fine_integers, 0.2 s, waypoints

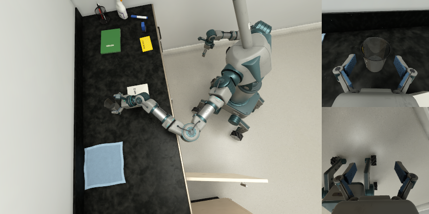R 429 -219 422, 0 0 -100, 0 -100 0, 96. L 637 677 791, 76 50 -43, 55 -84 -1, 96. Base. Camera 138 752 1762, 24 -22 -95, -82 -57 -8
42934,-21863,42180,31391,4,-18,9600,63725,67660,79132,-23197,-6873,-14687,9594,0,0,0

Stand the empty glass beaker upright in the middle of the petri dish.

42930,-21859,42105,31426,-1,-17,9600,65405,68805,78992,-23128,-6821,-14693,9592,57,-15,-13
